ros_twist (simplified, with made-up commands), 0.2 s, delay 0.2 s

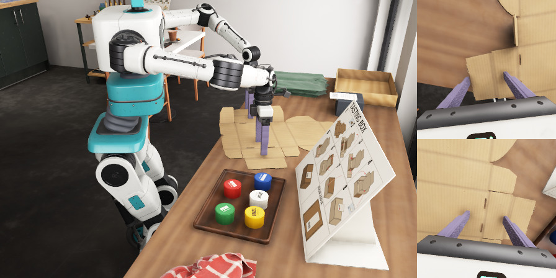R 492 -137 17, 0 -5 -100, -2 -100 5, 99. L 501 192 14, 0 -3 -100, -4 -100 3, 100. Base. Camera 224 -1336 685, 5 88 -47, 100 -7 -1

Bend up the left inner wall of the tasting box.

right_twist: {linear: {x: 0.000, y: 0.000, z: 0.000}, angular: {x: 0.00, y: 0.00, z: 0.00}}
right_gripper: {position: 0.100}
left_twist: {linear: {x: -0.002, y: -0.023, z: 0.088}, angular: {x: -0.08, y: 0.04, z: 0.01}}
left_gripper: {position: 0.100}
cmd_vel: {linear: {x: 0.000, y: 0.000}, angular: {z: 0.00}}
